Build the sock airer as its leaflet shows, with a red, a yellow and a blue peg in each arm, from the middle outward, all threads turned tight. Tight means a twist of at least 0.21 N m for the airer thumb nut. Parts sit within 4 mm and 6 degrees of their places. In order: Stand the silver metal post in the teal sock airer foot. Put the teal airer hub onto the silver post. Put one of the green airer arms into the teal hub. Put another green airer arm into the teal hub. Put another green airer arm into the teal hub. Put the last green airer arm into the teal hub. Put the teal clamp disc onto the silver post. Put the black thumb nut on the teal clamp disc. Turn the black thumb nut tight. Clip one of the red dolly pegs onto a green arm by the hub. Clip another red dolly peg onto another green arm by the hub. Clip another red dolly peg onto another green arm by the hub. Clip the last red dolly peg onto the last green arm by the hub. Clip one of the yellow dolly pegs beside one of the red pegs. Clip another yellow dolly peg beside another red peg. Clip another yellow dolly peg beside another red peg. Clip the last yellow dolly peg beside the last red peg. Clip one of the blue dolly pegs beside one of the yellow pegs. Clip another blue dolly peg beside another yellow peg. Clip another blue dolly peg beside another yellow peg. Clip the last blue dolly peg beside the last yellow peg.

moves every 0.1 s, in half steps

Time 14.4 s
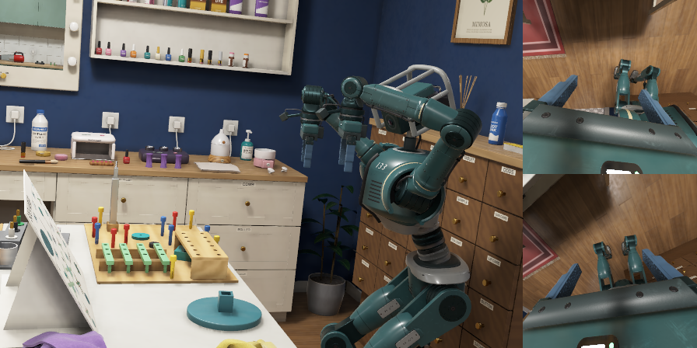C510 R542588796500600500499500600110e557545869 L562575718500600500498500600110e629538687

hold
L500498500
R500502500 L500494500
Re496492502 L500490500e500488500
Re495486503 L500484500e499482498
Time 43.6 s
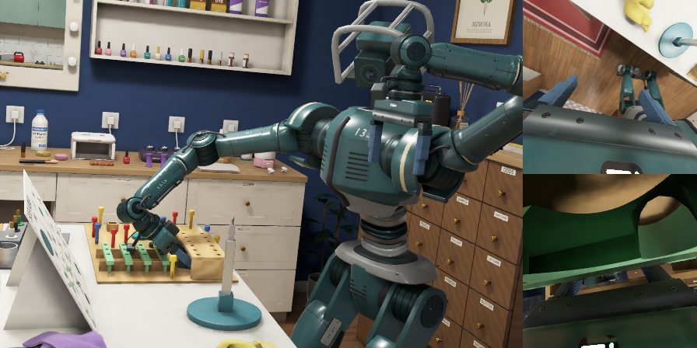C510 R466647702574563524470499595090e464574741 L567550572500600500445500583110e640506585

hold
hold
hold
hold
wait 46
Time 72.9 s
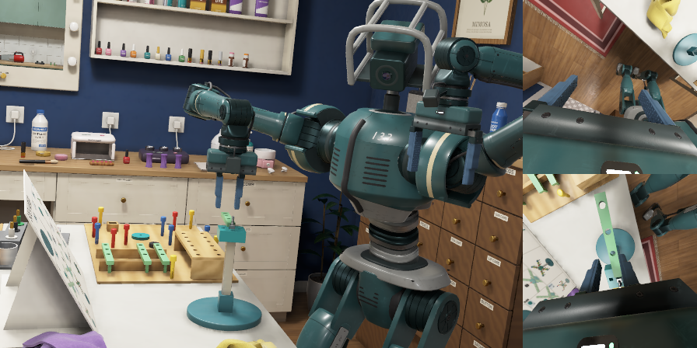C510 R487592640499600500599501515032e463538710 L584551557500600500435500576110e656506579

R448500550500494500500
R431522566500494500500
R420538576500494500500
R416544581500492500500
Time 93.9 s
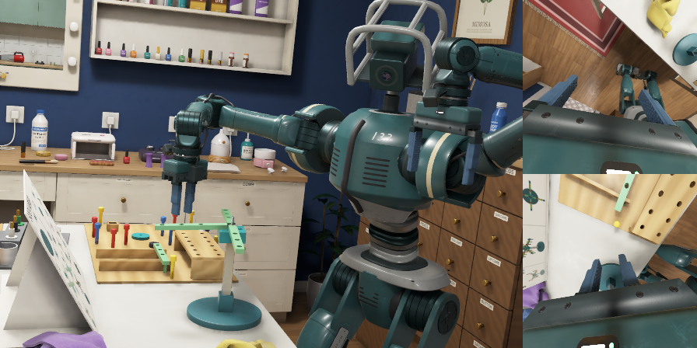C510 R460604661500600499561501579032e466547736 L584551558500600500435500576110e656506579

R457546607500562500500
R457548607502562499500
R462558595502554499500
R468572580500546500500
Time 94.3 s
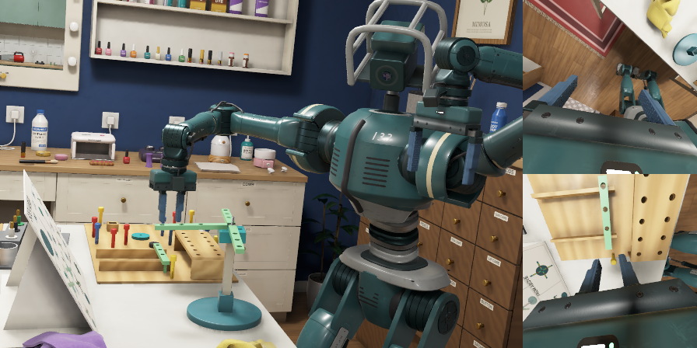C510 R450617686500600499592500540032e476553754 L584550558500600500435500576110e656506579

R480572551500530500500
R487568527500516500500
R494552510501506502500
R499534503
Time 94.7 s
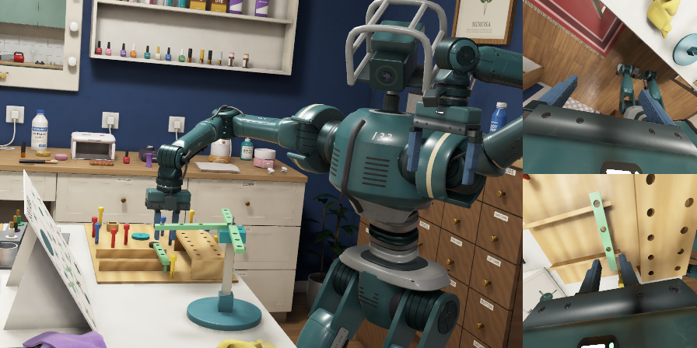C510 R448630691500600500596500530032e478556758 L584550558500600500435500576110e656506579

R500516500
R500504500500500500500
hold
hold
R499514498
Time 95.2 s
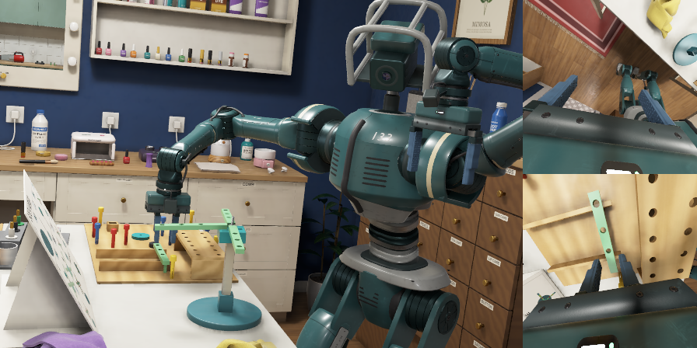C510 R448632691500600500596500530032e478556757 L584550558500600500435500576110e656506579

R499530498
R498538501
R498540501
R499534498
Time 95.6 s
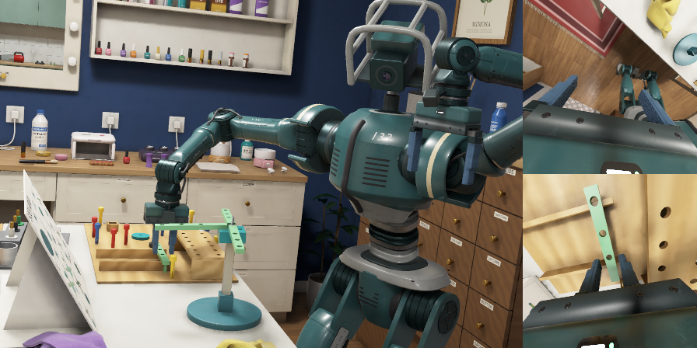C510 R447640691500600500595500530032e477557755 L584550558500600500435500576110e656506579

R500524500e494500494
R500512500e495494496
hold
R500500500
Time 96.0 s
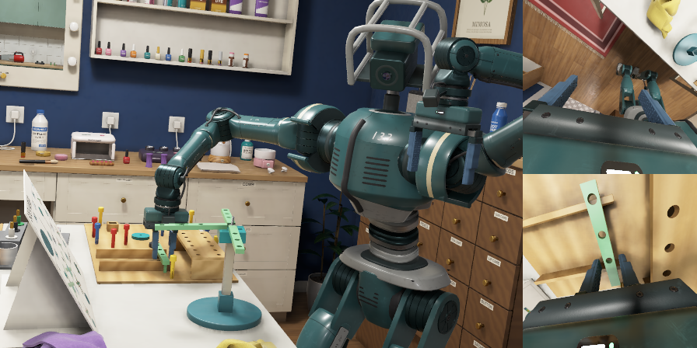C510 R447643691500600500595500530032e476557754 L584551558500600500435500576110e656506579

R500500500500500500468
hold
hold
hold
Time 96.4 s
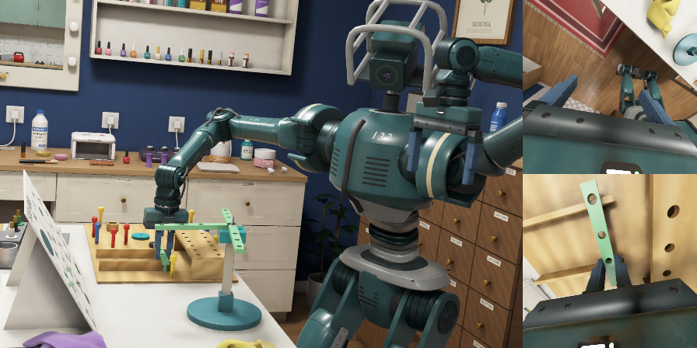C510 R447643691500600500595500530017e476557754 L584550558500600500435500576110e656506579

hold
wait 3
R500484500
R500466500
R502446499
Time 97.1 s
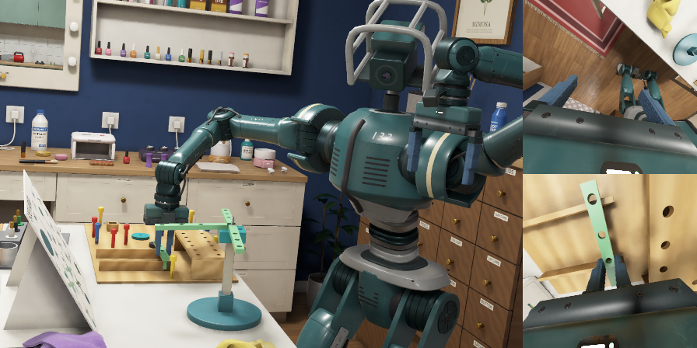C510 R447639691500600500595500530017e476557755 L584550558500600500435500576110e656506579

R505428497500504500500
R515410485499512498500
R525398471501522497500
R539402454501532497500
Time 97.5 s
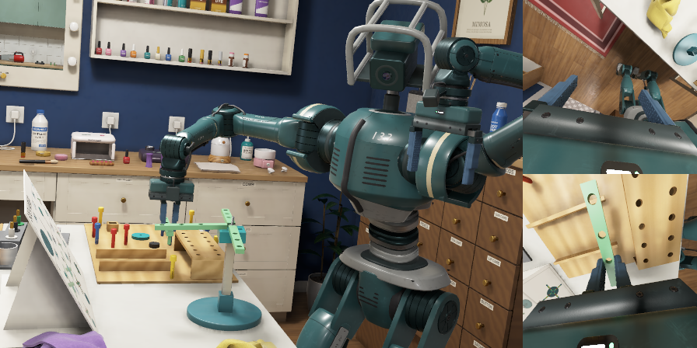C510 R450620688500600499598500521017e478554757 L584550558500600500435500576110e656506579

R550412444501540497500
R555420437501548497500
R560426430501552497500e466470445
R566434424503554496500e464462436
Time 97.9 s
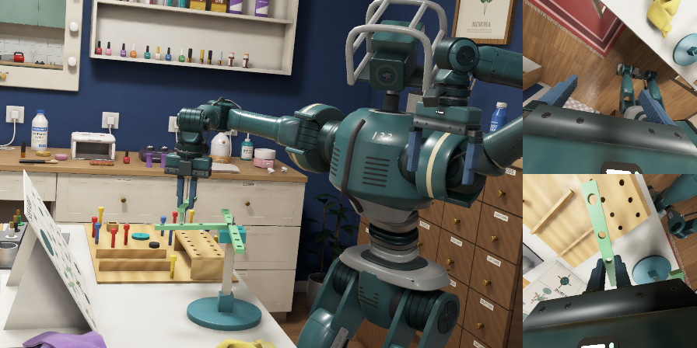C510 R461604676501600499600499491017e472549749 L584550558500600500435500576110e656506579

R566442424503556496500e466460427
R569446421501560497500
R572452419500562496500
R573460416502562495500
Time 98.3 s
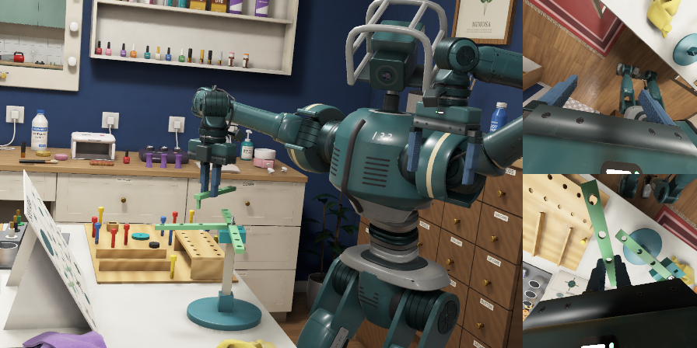C510 R478590657503600500583498445017e465541731 L584550558500600500435500576110e656506579

R574466413503564496500
R574474413503566496500e498454397
R575482415503566496500e507456397
R569490421504560498500e512464403
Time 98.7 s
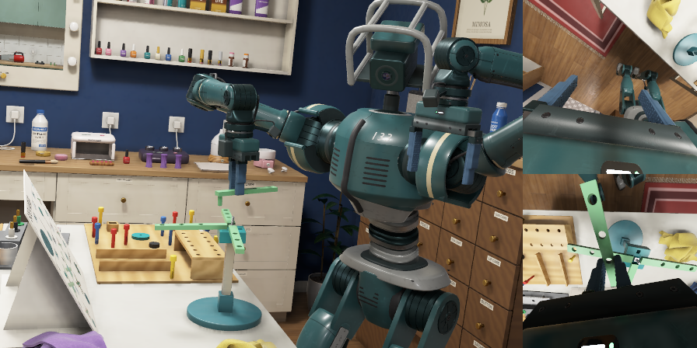C510 R494584638505600501547499412017e465531707 L584550558500600500435500576110e656506579

R562502429502554499500
R546516446501542497500
R530526463501528497500
R515530481499514498500
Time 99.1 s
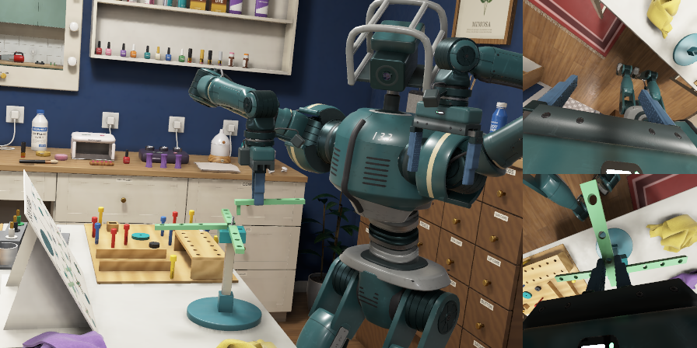C510 R505586626506600501517500401017e468528692 L584551558500600500435500576110e656506579

R505526493
R502514499500502500500
R500504500
hold
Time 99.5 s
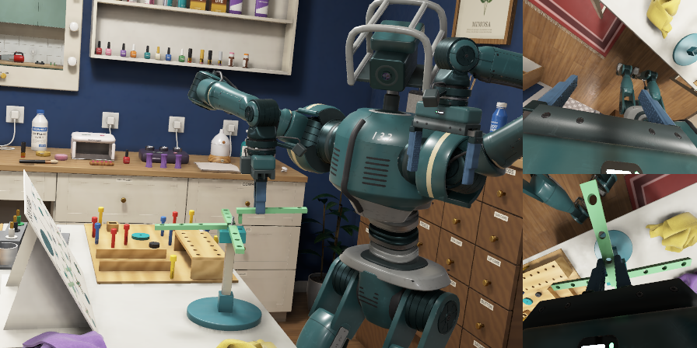C510 R506590625507600501514500401017e467529690 L584550558500600500435500576110e656506579

hold
hold
R500504500
R502508499
R502510499
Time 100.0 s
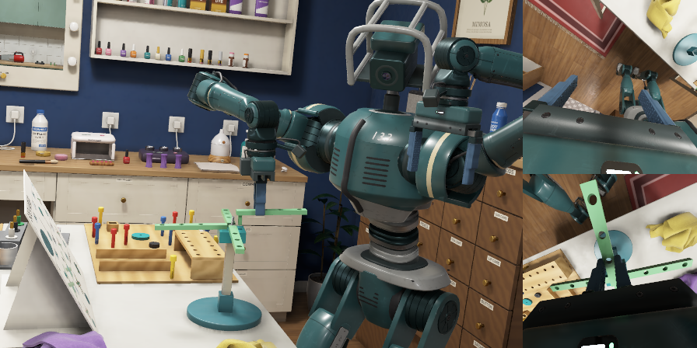C510 R506591624507600501514500401017e467530690 L584550558500600500435500576110e656506579

R502510499
R500510500
R501510502
R501510502
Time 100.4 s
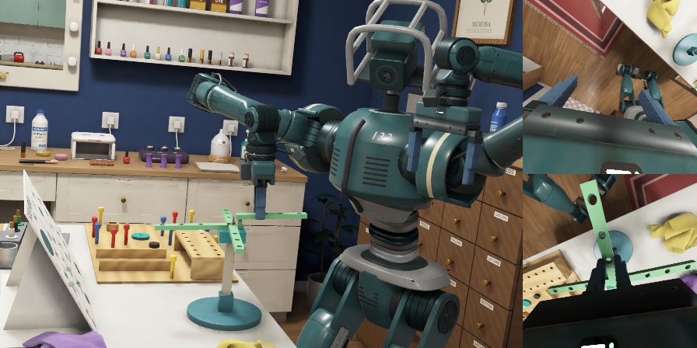C510 R506593625506600501514500401017e467531690 L584550558500600500435500576110e656506579

R500510500
R502510499
R502510499
R500510500
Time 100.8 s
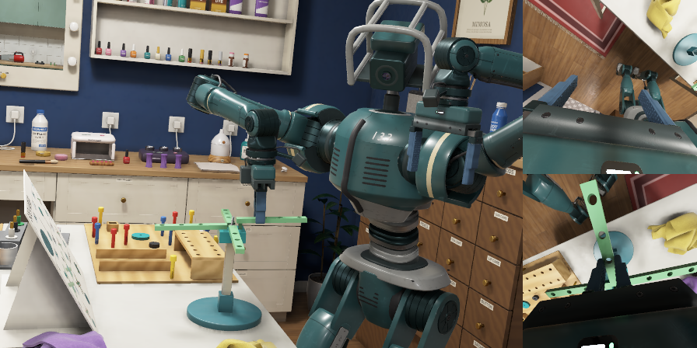C510 R507596624507600501514500401017e467532690 L584550558500600500435500576110e656506579

R500510500
R500510500
R500510500
R500510500
